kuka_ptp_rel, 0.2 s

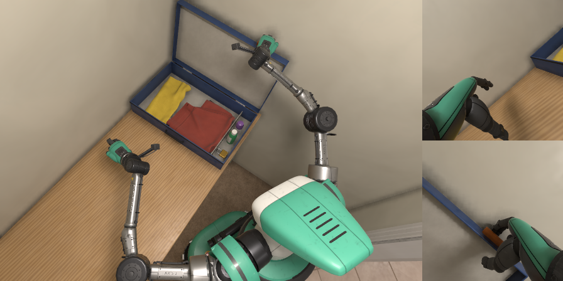R joints 128 32 -103 58 45 -93 71, 676 -389 454, 21 -41 -89, 48 -75 46, 52, tips 15 13 125, 24 80 125, 7 80 125, -10 40 66, -21 39 60. L joints 92 63 -77 98 47 -63 55, 645 322 224, 26 5 -96, -94 -21 -27, 96, tips 15 12 123, 24 -106 124, 6 -106 125, -10 -41 66, -21 -39 59. Torso joints 236. Base. Camera 160 363 1265, 29 -35 -89, -55 -82 14

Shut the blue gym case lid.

R: PTP_REL {A1 0.24, A2 0.17, A3 0.04, A4 2.25, A5 -0.55, A6 -1.37, A7 1.32}
L: PTP_REL {A1 -0.02, A2 0.11, A3 0.02, A4 0.06, A5 0.04, A6 0.06, A7 -0.02}
